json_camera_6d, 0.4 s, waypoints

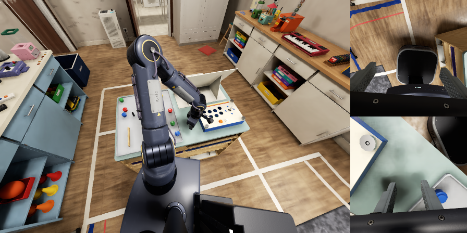R 114 56 755, 0 55 84, -54 70 -46, 42. L -467 331 233, 0 55 83, 12 -83 55, 110. Base. Head -83 57. Camera 754, 0 -55 -83
{"right": {"position": [0.114, 0.056, 0.755], "rotation": [0.839, 0.456, -0.297, -0.544, 0.702, -0.459], "gripper": 0.042}, "left": {"position": [-0.467, 0.331, 0.233], "rotation": [-0.993, -0.099, 0.066, 0.119, -0.828, 0.548], "gripper": 0.110}, "base": [0.000, 0.000, 0.000], "head": [-1.451, 0.986]}

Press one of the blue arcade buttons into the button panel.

{"right": {"position": [0.015, 0.078, 0.745], "rotation": [0.839, 0.457, -0.295, -0.544, 0.700, -0.463], "gripper": 0.042}, "left": {"position": [-0.467, 0.331, 0.233], "rotation": [-0.993, -0.099, 0.067, 0.119, -0.828, 0.548], "gripper": 0.110}, "base": [0.000, 0.000, 0.000], "head": [-1.449, 0.986]}
